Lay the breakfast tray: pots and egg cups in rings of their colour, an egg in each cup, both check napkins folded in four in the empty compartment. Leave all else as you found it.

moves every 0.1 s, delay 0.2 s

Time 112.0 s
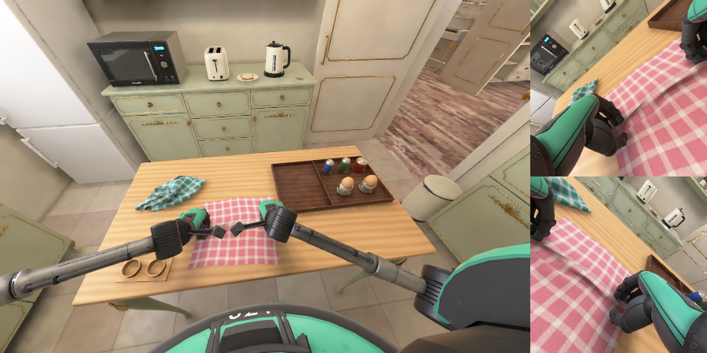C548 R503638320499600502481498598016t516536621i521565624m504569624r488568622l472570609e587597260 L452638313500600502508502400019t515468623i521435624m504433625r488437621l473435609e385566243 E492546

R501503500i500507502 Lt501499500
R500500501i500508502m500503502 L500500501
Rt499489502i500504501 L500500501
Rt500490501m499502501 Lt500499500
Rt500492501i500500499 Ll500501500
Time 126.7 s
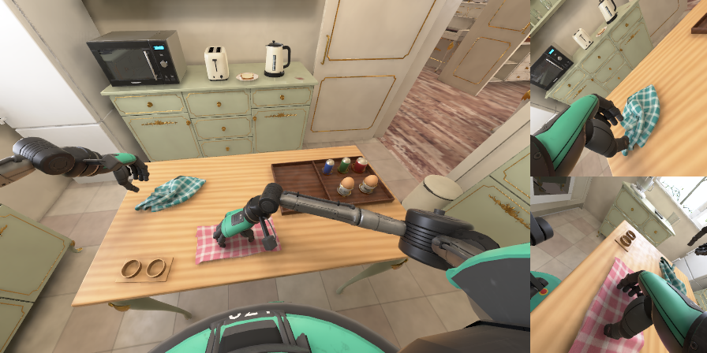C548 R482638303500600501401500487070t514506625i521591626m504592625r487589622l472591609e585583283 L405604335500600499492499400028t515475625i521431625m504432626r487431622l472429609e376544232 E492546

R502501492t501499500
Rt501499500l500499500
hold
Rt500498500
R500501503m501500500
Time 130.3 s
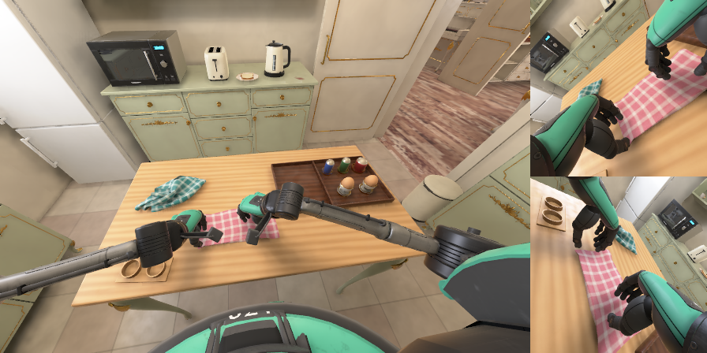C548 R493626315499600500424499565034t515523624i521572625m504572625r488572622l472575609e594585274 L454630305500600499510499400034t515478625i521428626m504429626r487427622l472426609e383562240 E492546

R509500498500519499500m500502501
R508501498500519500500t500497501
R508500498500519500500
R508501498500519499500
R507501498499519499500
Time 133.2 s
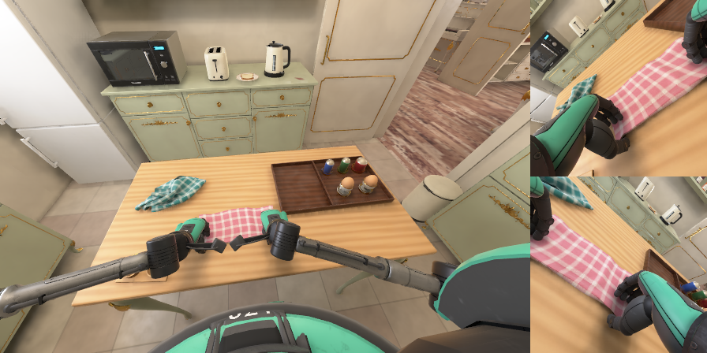C548 R505638311500600502484498599035t515521625i521572625m504572625r488572622l472575609e592593262 L454638304500600501509501400035t515478624i521428625m504428625r487427622l472426609e384566240 E492546

Lm500499501
Rt500501500i501501500
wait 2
R500502500t500503500i500499500m500499500r500495500l500495500 Lt500498500i499500500r500505500l500504500
Rt500509498i499496499m500498499r500494500l500494500 Lt500492499i500503500m500501500r500506500l500505500
R500503500t501515497i499493499m500496499 Lt501486497i500506499m500503499
Rt501517496i499491498m500495499r500497500l500497500 Lt501484496i500509498m500505499l501503500
Rt501515496i500491498m500495499 L500502499r500502500
Rt501510497i500493498m500495499r500497500l500497500 Lt501490497i500508499m500505500r500502500l500502500
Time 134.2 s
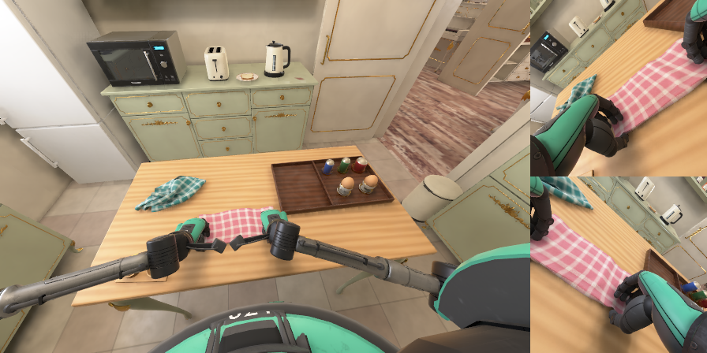C548 R505638311500600502484498599017t516535622i521566624m504568624r488566622l472569609e592593261 L454638304500600501509501400019t516466622i521433624m504431624r487433622l472431610e384566239 E492546

Rt500504499i500496500m500497500r500496500l500496500 L500502499t500494499r500503500l500503500
R500502500t500497502i500500501 Lt500498500i500502500r500503500
R500502500t499494502m500500501r500497500l501497500 L500503499t499503502r500504500l500504500
R500503500t499493502i500502501r500498500l501497500 Lt499506502i500498501
Rt499493502i500503501m500500501r500498500 Lt499507502i500497501m500500501
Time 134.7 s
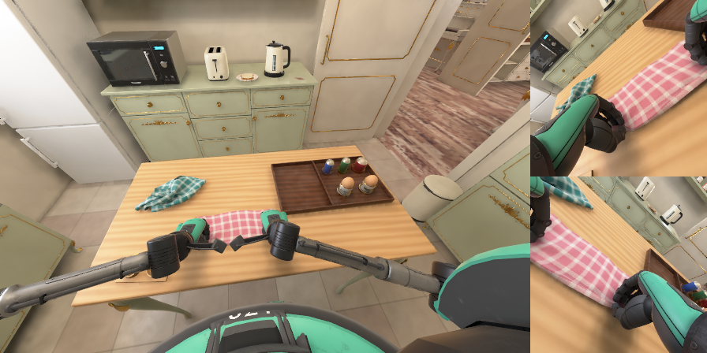C548 R505638311500600502484498599004t516542621i521559623m504563623r488562622l472564609e592593262 L454639304500600501509501400005t517458620i521440623m504436624r487437622l472435610e384566240 E492546

Rt500495502i500504502 Lt499506502r500501500l500501500
Li500497501
Lt499504501i500497501m500500501r500498500l500498500
R500503499t500503500i500501501m500499501r500499500l500499500 Lt499504502i500499502m500502502
Rt501508498i500498500m500497500 Lt500497500i500499501m500499501r500500499l500500499
Rt501509497i500497499r500499500 Lt501488497i500503499m500501500r500502500l500502500
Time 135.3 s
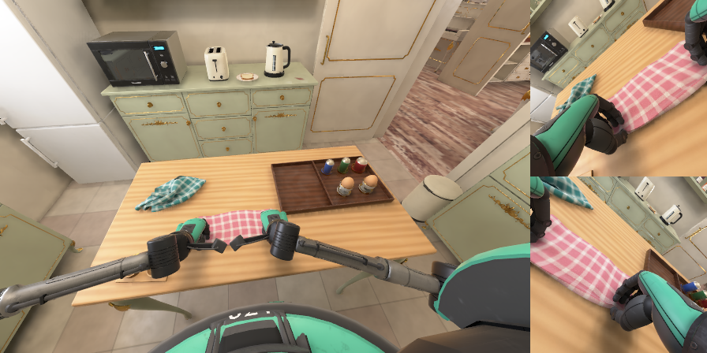C548 R505638312500600502484498599011t515535623i520560624m504563624r488560622l473562609e592593262 L454638304500600501509501400013t516466623i521439624m504436624r487438622l472436610e384566240 E492546

R501503500t500505499m500497500r500498500l500498500 Lt501485495i500505498m500503499r500503500l500503500
Rt500507498i500496499m500497500 L499503499t501485495i500506498m500504499
Rt501508497i500495499m500497500 L499502498i500505499
Rt501509497i500494499m500497500r500498500l500499500 Lm500502500r500501500l500501500
Rm500497499l500498500 Lt501493497i500506498m500502500r500502500l500501500
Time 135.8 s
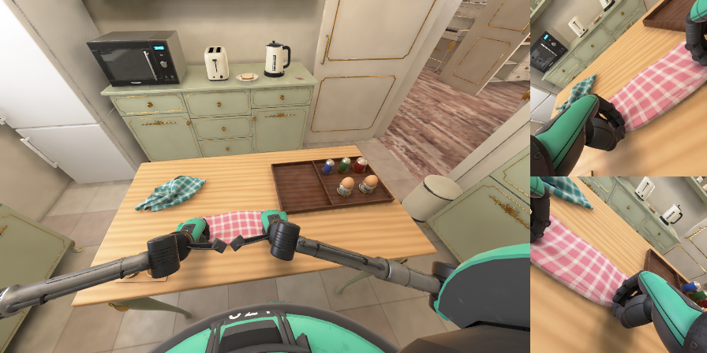C548 R505638311500600502484498599001t516543621i520557623m504559624r488558622l473560609e592593261 L454639304500600501509501400000t516455621i521442623m504439623r487440621l472439609e384566239 E492546

Rt501508497i500493498r500498500 Lt501493497i499507498m500502500l500502500
Rt501509497m500497500r500498500l500498500 Lr500502500
R500503499i500492498m500498500
R500499499m500498500l500499500 L499499500t501493497i500507498m500501500
R500493500t500509496i499491497m500497499r500498500l500498500 L499492501l500501500
R499484503499500499500t500508497l500498500 L499482504i500508498m500502500r500501500
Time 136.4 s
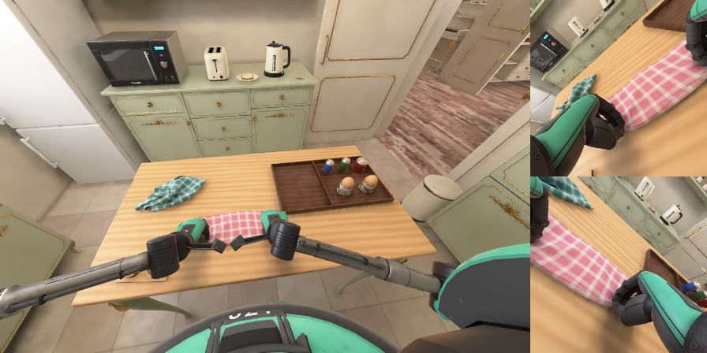C548 R505638311499600502484498599000t517546621i521557624m504556624r488555622l473557609e592593262 L454638304500600501509501400000t516453620i520442624m504442623r487443621l472441609e384566239 E492546

R499474506i499492497r500498500l500498500 L499474507
R499469509499500500500 L499470510499500500500t501494498l501501500
R498467512t502508497m500498500l500499500 L498467512i499507497m500502499r500501500
R498472513t500494504i500497501m500498502r500495500l500495500 L499471512l500501500
R499484508r500495500l500495500 L499485508t501493497i499508497m500503499r500501500l500501500
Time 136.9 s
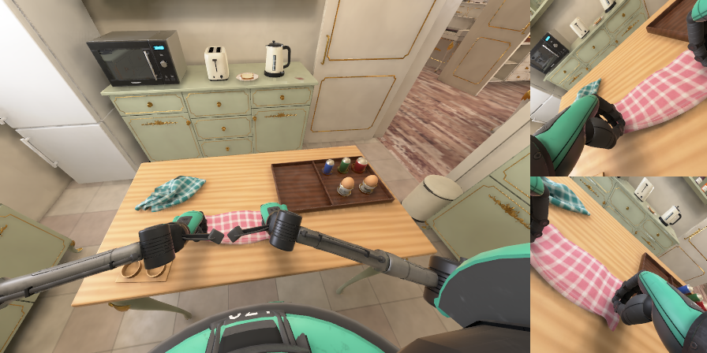C548 R505629313500600500484500599000t515549620i521556625m504554623r488552622l472554609e591593264 L454629306500600500510500400000t516451620i521443625m504442624r487444621l472442609e383563240 E492546

Rt500496503i500495500m500497501r500500499l500500499 L500496503
Rt501502499i500494498m500498499
Rt501503499m500498499l500503500
hold
R499503498t501499500i500500499m500503500r500504501l499504501
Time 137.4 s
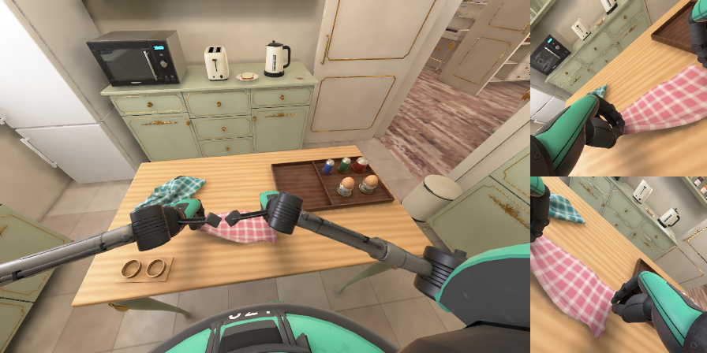C548 R505622316500600500484500599000t515543624i521553626m504552626r488550621l472552609e589592267 L453622310500600499510499400000t515450620i521443625m504443624r487445621l473443609e383561242 E492546

R499507495t500486502i500511501m500515502r500513502l498513502 Lr500501500l500501500
R498511492500499500500t500476501i501520500m499527502r500523501l499522501
R498512491t500475500i500522500m500519500r500518500l501521499
R498512491i500515499m501512498r501509499l502514498
R498512491500499500500m501505498r500508499l502508499
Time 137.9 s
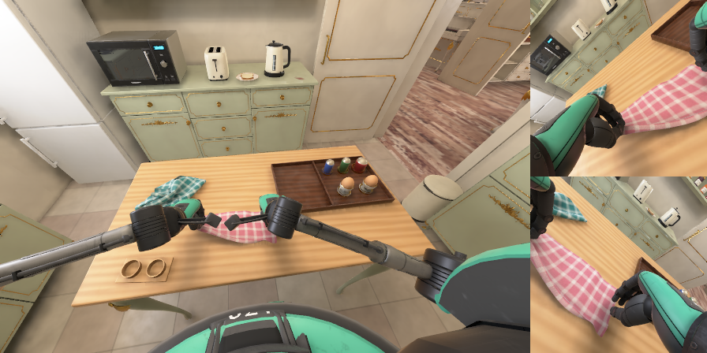C548 R504624314500600500484500599017t515532625i521563626m503566627r487564623l470566611e589593266 L453622309500600499510499400000t515451620i521443625m504443624r487446621l472444609e383561242 E492546

R498512491t500497500
R497511492
R498508494
hold
hold
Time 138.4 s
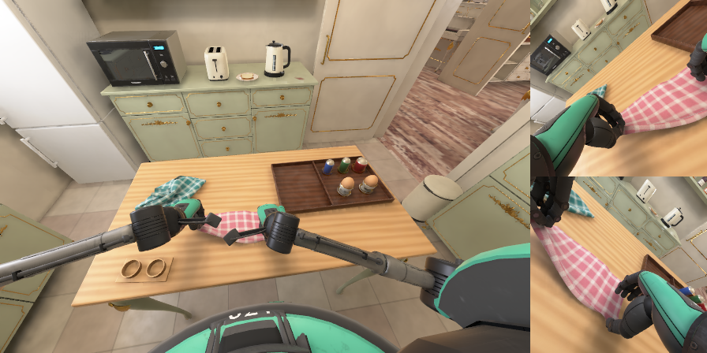C548 R503631310500600500482500598048t515515624i522578625m504579625r487579622l473581609e589594263 L453622309500600499510499400000t515451620i521443625m504443624r487446621l472444609e383561242 E492546

hold
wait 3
R500506500
R500513500501500501500
R500517500
R500515499501500500500
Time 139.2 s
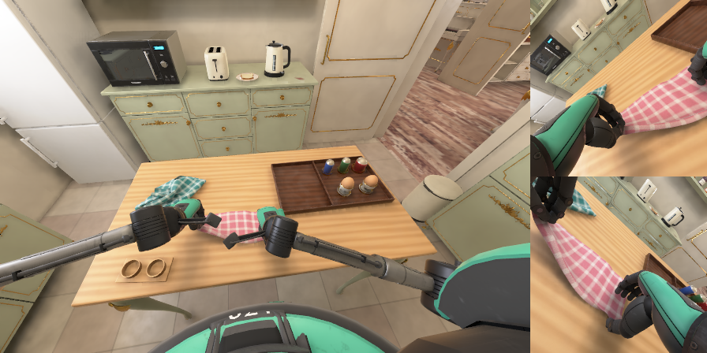C548 R503634310500600500482500598048t515515624i522578625m504579625r487579622l473581609e590594262 L453622310500600499510499400000t515451620i521443625m504443624r487446621l472444609e383561242 E492546

R500509499
R499503499
hold
R500500500
hold
R500501500
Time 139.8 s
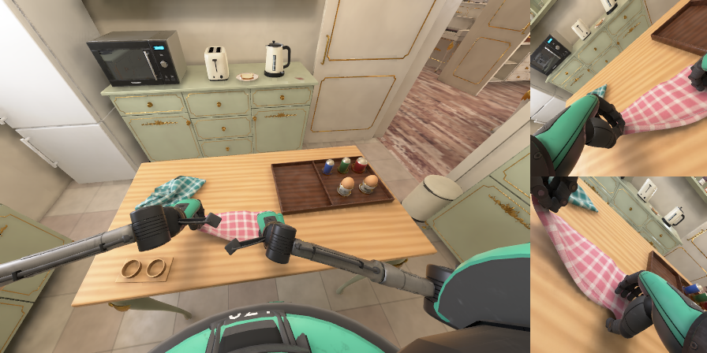C548 R502638310500600501482499598048t515515624i521578625m504579625r487579622l473581609e590595261 L453622310500600499510499400000t515451620i521443625m504443624r487446621l472444609e383561242 E492546

R500502500
R500503500
Rm500500501
hold
Ri499501501
R500504500t501501500
hold
R501504499500500500500
Ri500502500
hold
Rt501501500i500501499
Rt501503500i500498499m500498500r500497500l500499500
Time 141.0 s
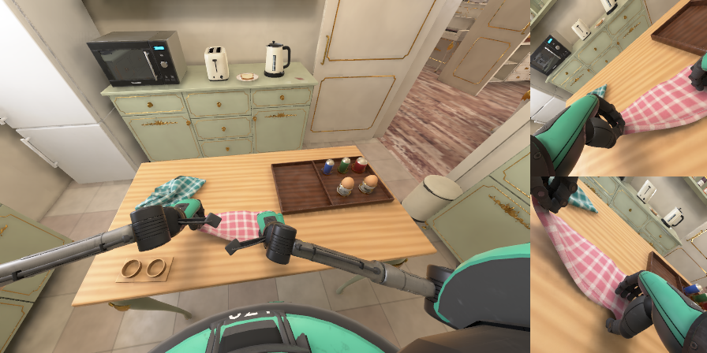C548 R502638310499600502482498598048t515515624i521578626m504578625r487579622l473581609e590595260 L453622310500600499510499400000t515451620i521443625m504443624r487446621l472444609e383561242 E492546

Rt501505500i500497500m500499500r500493500l500493500
R500503500t501511499i500494500m500497500
Rt501518497i500491499m500495499
Rt501515498r500497500l500497500
Ri500494499m500495499r500496500l500496500
R501503499t500499500i500498500m500497500r500495500l500495500
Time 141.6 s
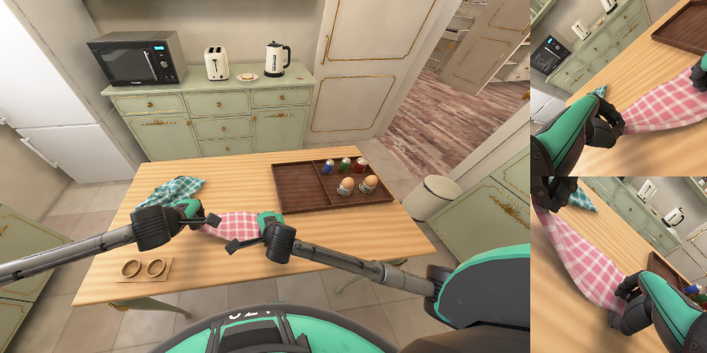C548 R502638310500600502482498598030t516528623i521571625m504574624r487572622l473575609e590595260 L453622310500600499510499400000t515451620i521443625m504443624r487446621l472444609e383561242 E492546

Rt500496501r500495500l500495500
R501503499t499495501i500500501m500499501
R501504499t499496501
Ri500501501
R501504499t500496501r500501500l500501500
Rm500499501r500504500l500504500
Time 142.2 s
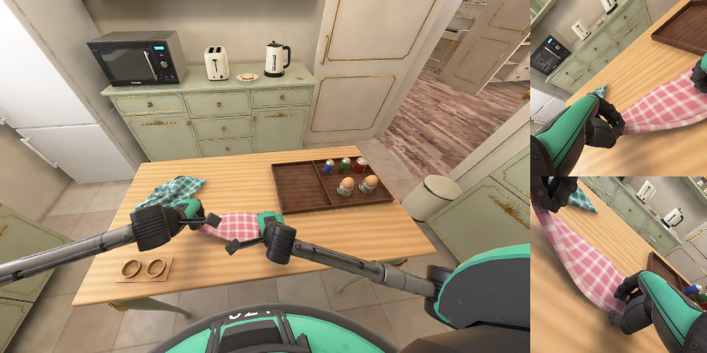C548 R502638310499600502482497598026t515528623i521568625m504570625r487566622l473568610e590595260 L453622310500600499510499400000t515451620i521443625m504443624r487446621l472444609e383561242 E492546

Rt500500501i500499500m500500501r500499500l500499500
Rt500505500i500497500m500499500
R501504499t500507499i500496500m500498500
Rt500508498i500495499m500497499r500498500l500498500
R501503500t501511497i500494498m500496499r500498500l500497500
Rt501509497i500494498m500496499r500498500
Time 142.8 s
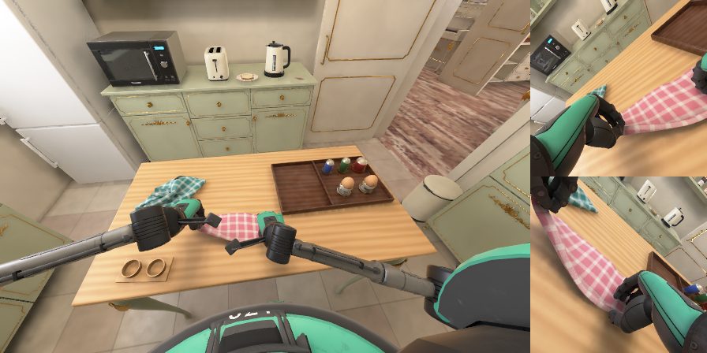C548 R502638310499600502482498598021t515531623i521566625m504569625r488565622l472567610e590595261 L453622310500600499510499400000t515451620i521443625m504443624r487446621l472444609e383561242 E492546

R501503499t501511497i500493499m500496500r500498500
R500503499i500495499m500497500l500499500
Rr500498500l500498500
Rt500501500m500499500r500497500l500497500
R501504499t500497502i500499501m500500501
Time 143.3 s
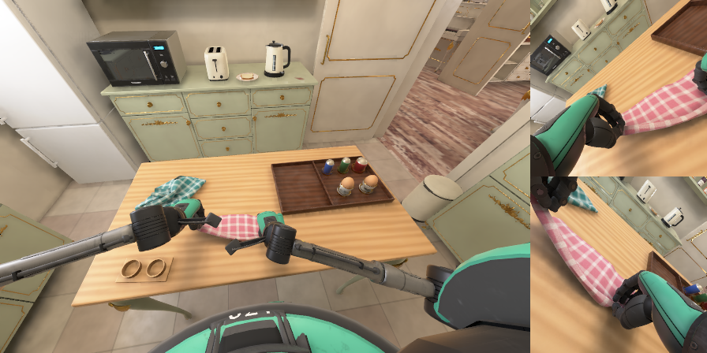C548 R502638310499600502482498598003t516543620i521559623m504563624r488562622l472564610e590595260 L453622310500600499510499400000t515451620i521443625m504443624r487446621l472444609e383561242 E492546

Rm500499501
Rt500501500i500497500r500499500l500499500
Rt500505498i500496499m500497500r500498500l500498500
R501504498t500509496i500494498m500496499
Rt501509497i500494498r500498500
Ri500494498l500499500
Rt501507498i500493498m500498500
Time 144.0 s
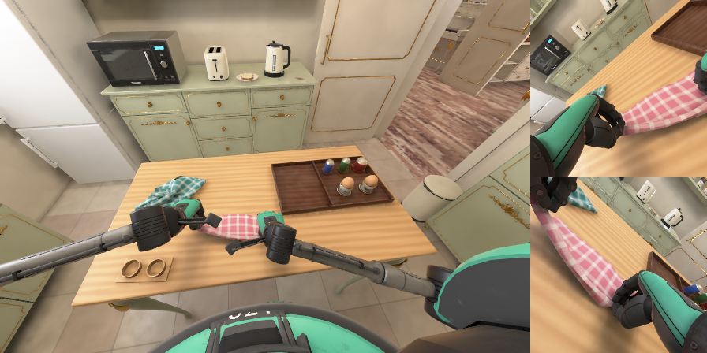C548 R502638310499600502482498598000t516544620i521557624m504560624r488558622l472560610e590595260 L453622310500600499510499400000t515451620i521443625m504443624r487446621l472444609e383561242 E492546

R500504499t501508497r500499500l500499500
Ri499492498m500497500l500499500
R500503500t501508497m500497499r500498500l500498500
R500496502i499492497 L499499501
R501488506t501509497i500491497 L499498502
R501476511499500500500m500498500r500499500l500499500 L498496503500501500500
R500468514498499499500 L498495503
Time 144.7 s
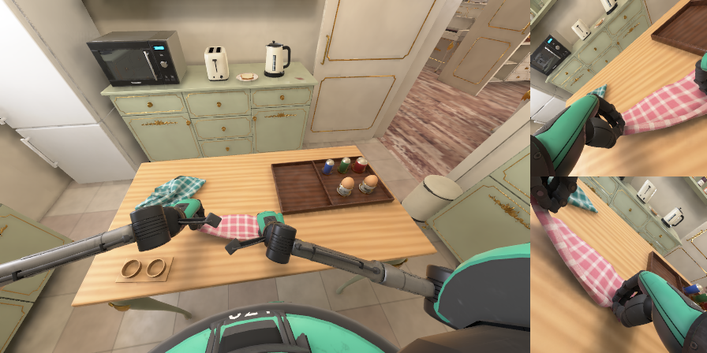C548 R502638310500600502482498598000t516546620i520557624m504557624r488555622l472557610e590595261 L453622310500600499510499400000t515451620i521443625m504443624r487446621l472444609e383561242 E492546

R499465515t502506498i499493498m500498500r500499500l500499500 L498494503500501500500
R499466515t500490504i500501501m500501501r500498500l500497500 L498493504
R500478510t500493505i500498501m500498502r500497500l500495500 L499495504
R500491504t500495504i500497501r500497500l501497500
Rt500501501i500495500m500496500
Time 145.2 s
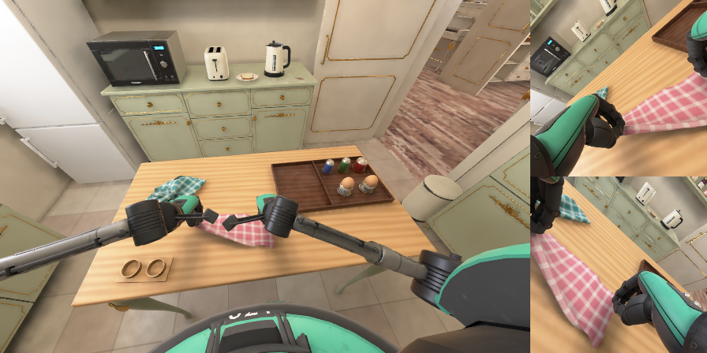C548 R502621317500600500481500598000t515544622i521556625m504556624r488553622l472555610e587593268 L452619311500600499508499400000t515451620i521443625m504443624r487446621l472444609e382559242 E492546

Rt501504499i500497499m500499499 L500499500
Rt501512496i500494498m500497499
R500500500t502515495i499492497m500497499
R503496503t501505498i500497499m500499500 L500494501
R506490508t501502499 L500485503
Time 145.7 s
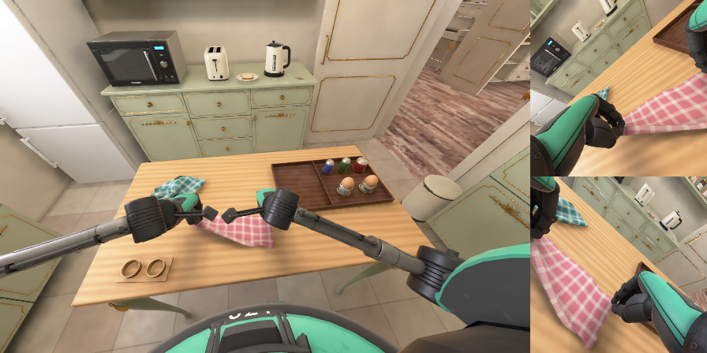C548 R502620318501600500481500598000t515544624i521553626m504552625r488551622l473553610e586593268 L452619312500600499508499400000t515451620i521443625m504443624r487446621l472444609e382559242 E492546

R511482517 L501471506500499500500
R515476526 L501459508500498500500
R514480527498499505500t501500500i499500500m500502501r500503500l499503500 L501451511500498500500
R509488521496497511500t500490501i500509500m500510501r499511501l499511500 L501448512500498500500
R506495515495496515500t500482501i500514500m500514500r500515501l499515500 L503448513500498500500
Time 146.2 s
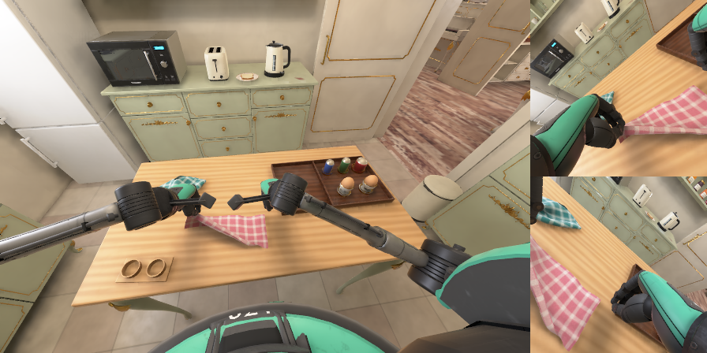C548 R507613325500600500481500598000t515543624i522553626m504552625r488551622l473553610e589590272 L452606315500600500510500401000t515451620i521443625m504443624r487446621l472444609e382556245 E492546

R504498514495495517500t500481500i500516500r500517500l500515500 L505450515e507487524
R503499515495495518500m500511500l501508500 L507453517
R502500516495496517500l501507500 L508456518
R502501517495496517500 L509459519
R501501517495496517500 L510459521
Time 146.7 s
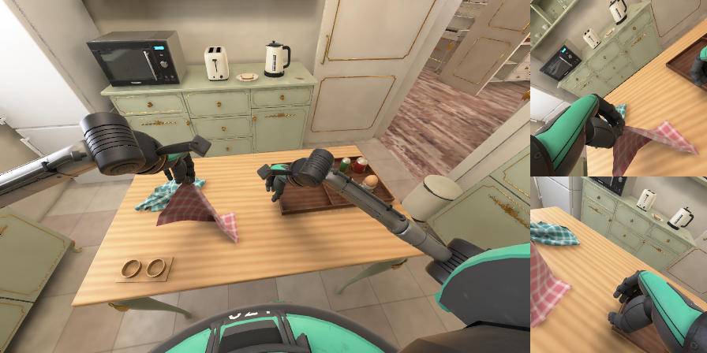C548 R508611333476597491474503596028t515525624i521569626m504567625r487570622l472570610e595588268 L454582321500600500513500401000t515451620i521443625m504443624r487446621l472444609e384551254 E492546

R502501516494496517500 L511460521
R502502516494496517500 L511461520
R502502516495496518500 L509466517
R501502516495496517500 L507474513
R500501516495496516500 L504485508
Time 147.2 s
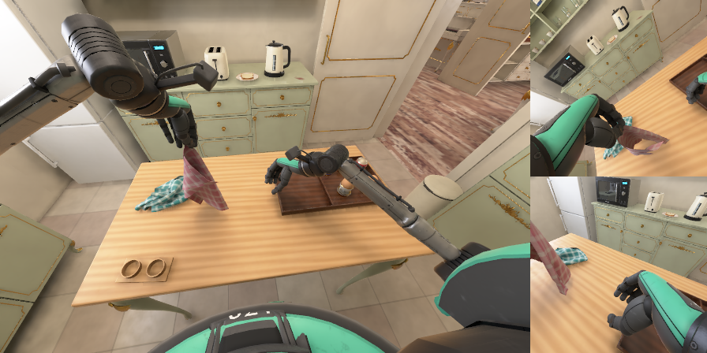C548 R508611341448582477465504593033t515523624i521571626m504572626r487572622l473574610e597588266 L460560332501600500513500401000t515451620i521443625m504443624r487446621l472444609e394544270 E492546

R500500515496496516500
R500501512496497514500
R501501508497498510500
R500500504 L500499499
R500500502500500502500
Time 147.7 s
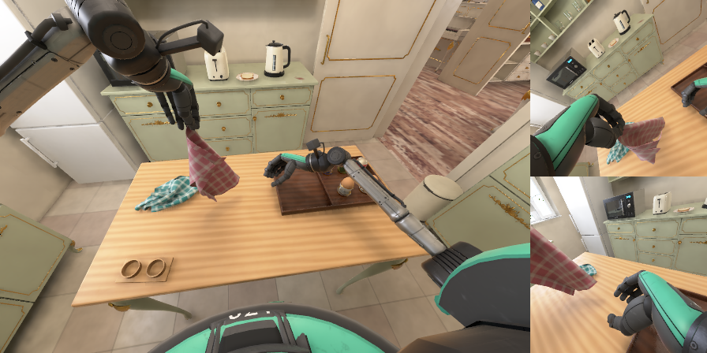C548 R508611348430564467458500591033t515523624i521571626m504572626r487572622l473574610e592590268 L461554335500600500513500401000t515451620i521443625m504443624r487446621l472444609e396542273 E492546

hold
L500500500
hold
hold
hold
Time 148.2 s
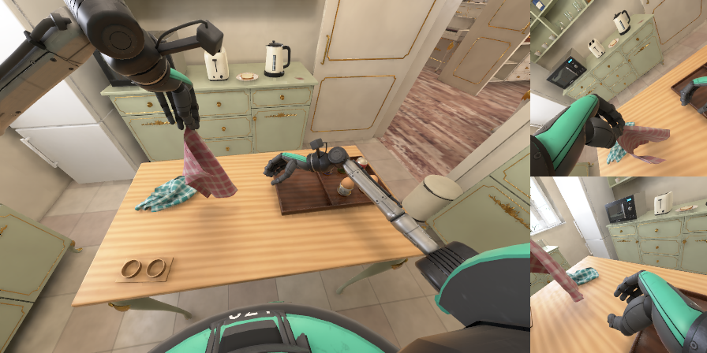C548 R508611349428561467457499590033t515523624i521571626m504572626r487572622l473574610e591590268 L461554335500600500513500401000t515451620i521443625m504443624r487446621l472444609e396542273 E492546

hold
hold
hold
hold
hold
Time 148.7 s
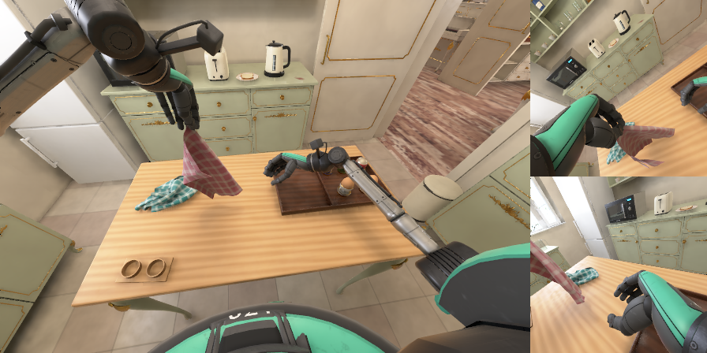C548 R508611349429561467457499590033t515523624i521571626m504572626r487572622l473574610e591590268 L461554335501600500513500401000t515451620i521443625m504443624r487446621l472444609e396542273 E492546

hold
hold
hold
hold
hold
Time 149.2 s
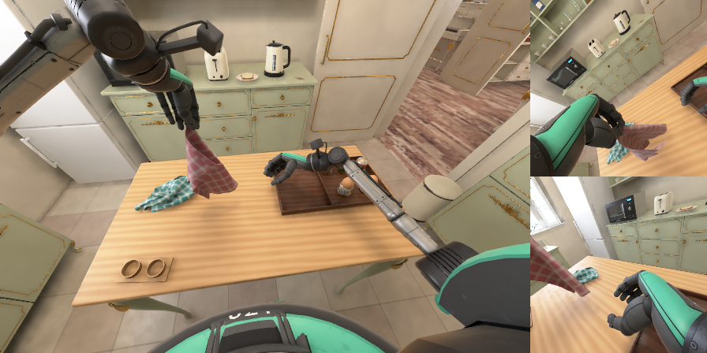C548 R508611349429561467457500590033t515523624i521571626m504572626r487572622l473574610e591590268 L461554335501600500513500401000t515451620i521443625m504443624r487446621l472444609e396542273 E492546

hold
hold
hold
hold
hold
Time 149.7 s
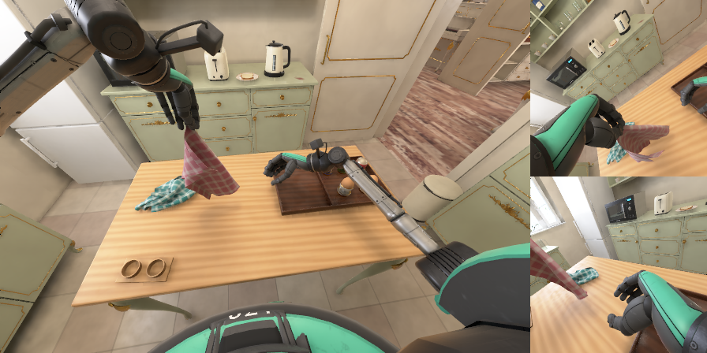C548 R508611349429561467457500590033t515523624i521571626m504572626r487572622l473574610e591590268 L461554335501600500513500401000t515451620i521443625m504443624r487446621l472444609e396542273 E492546

hold
hold
hold
hold
hold
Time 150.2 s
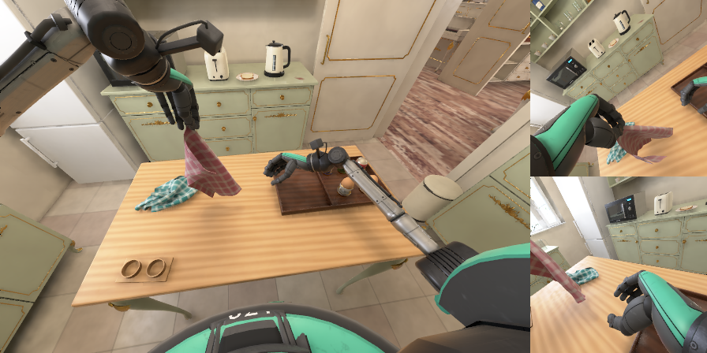C548 R508611349429561467457499590033t515523624i521571626m504572626r487572622l473574610e591590268 L461554335501600500513500401000t515451620i521443625m504443624r487446621l472444609e396542273 E492546

hold
hold
hold
hold
hold
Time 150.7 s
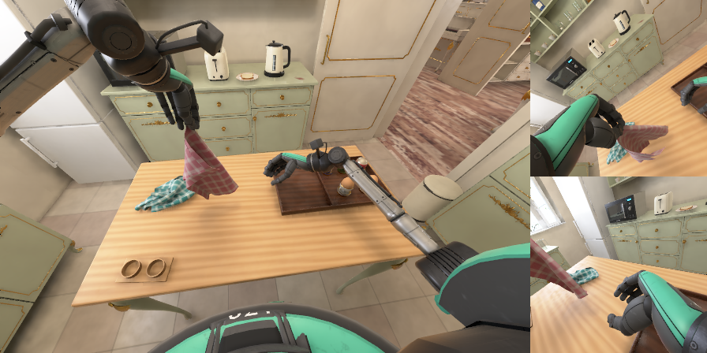C548 R508611349429561467457499590033t515523624i521571626m504572626r487572622l473574610e591590268 L461554335501600500513500401000t515451620i521443625m504443624r487446621l472444609e396542273 E492546

hold
hold
hold
hold
hold
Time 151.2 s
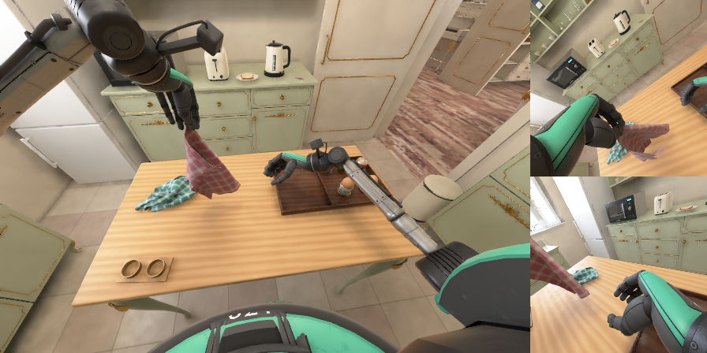C548 R508611349429561467457499590033t515523624i521571626m504572626r487572622l473574610e591590268 L461554335501600500513500401000t515451620i521443625m504443624r487446621l472444609e396542273 E492546

hold
hold
hold
hold
hold
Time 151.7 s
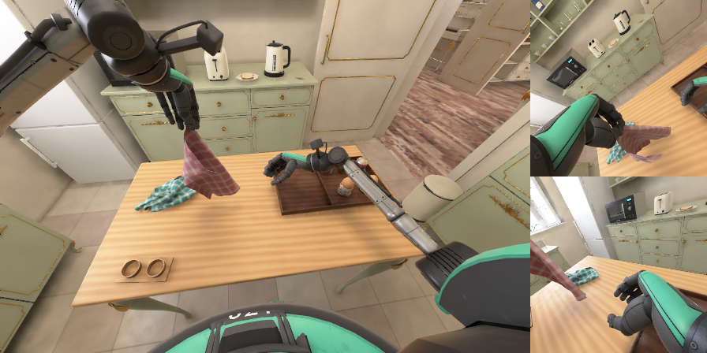C548 R508611349429561467457500590033t515523624i521571626m504572626r487572622l473574610e591590268 L461554335501600500513500401000t515451620i521443625m504443624r487446621l472444609e396542273 E492546

hold
hold
hold
hold
hold
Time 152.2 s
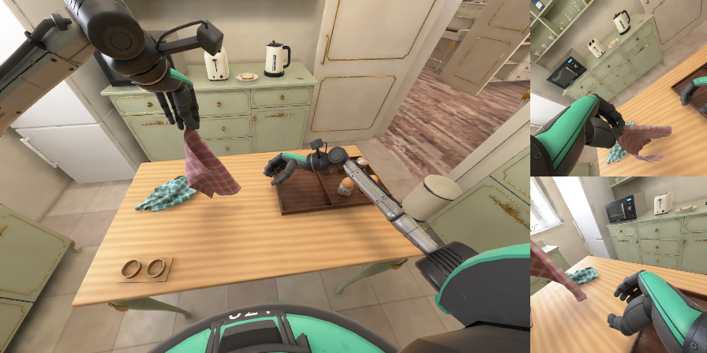C548 R508611349429561467457500590033t515523624i521571626m504572626r487572622l473574610e591590268 L461554335501600500513500401000t515451620i521443625m504443624r487446621l472444609e396542273 E492546

hold
hold
hold
hold
hold
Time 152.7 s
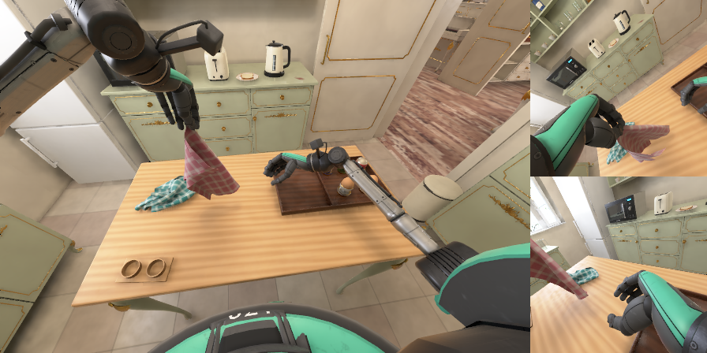C548 R508611349429561467457500590033t515523624i521571626m504572626r487572622l473574610e591590268 L461554335501600500513500401000t515451620i521443625m504443624r487446621l472444609e396542273 E492546

hold
hold
hold
hold
hold
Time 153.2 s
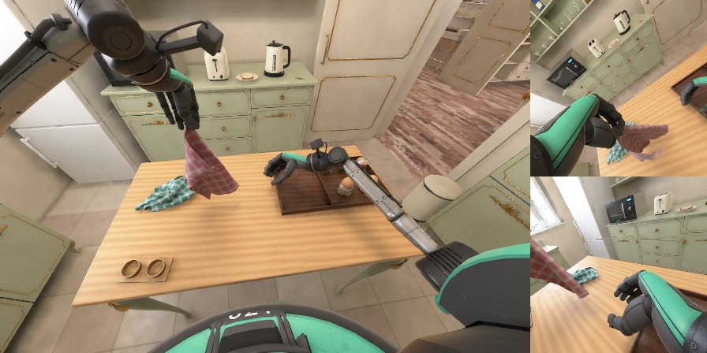C548 R508611349429561467457500590033t515523624i521571626m504572626r487572622l473574610e591590268 L461554335501600500513500401000t515451620i521443625m504443624r487446621l472444609e396542273 E492546

hold
hold
hold
hold
hold
